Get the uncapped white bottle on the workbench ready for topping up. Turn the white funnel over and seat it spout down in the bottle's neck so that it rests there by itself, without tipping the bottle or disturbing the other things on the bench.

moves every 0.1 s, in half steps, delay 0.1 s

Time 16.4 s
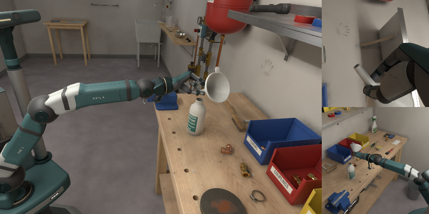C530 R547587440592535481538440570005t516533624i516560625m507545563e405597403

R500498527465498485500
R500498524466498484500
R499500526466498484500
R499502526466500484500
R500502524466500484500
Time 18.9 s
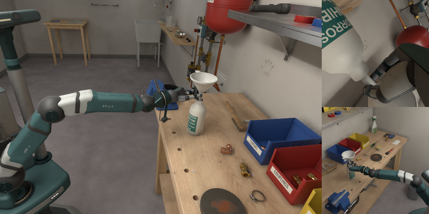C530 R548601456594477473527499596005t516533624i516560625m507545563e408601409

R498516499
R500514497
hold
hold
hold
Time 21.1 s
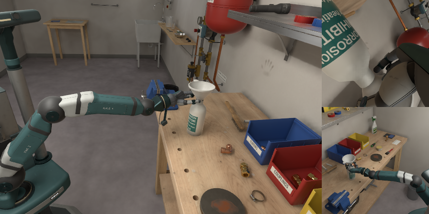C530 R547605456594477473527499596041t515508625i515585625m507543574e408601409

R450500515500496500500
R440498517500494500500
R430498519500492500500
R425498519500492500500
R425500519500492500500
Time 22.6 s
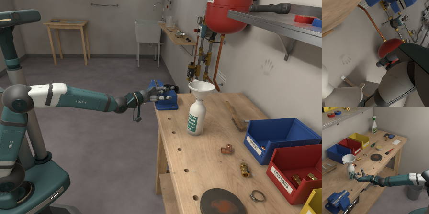C530 R516605464596477484516499599064t515493625i515601625m507543574e386589404

hold
hold
hold
hold
hold
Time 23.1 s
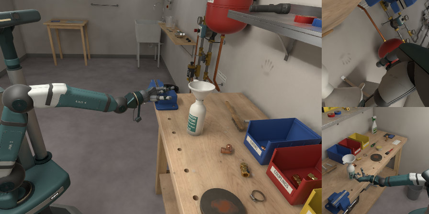C530 R516605464596477484516499599064t515493625i515601625m507543574e386589404

done
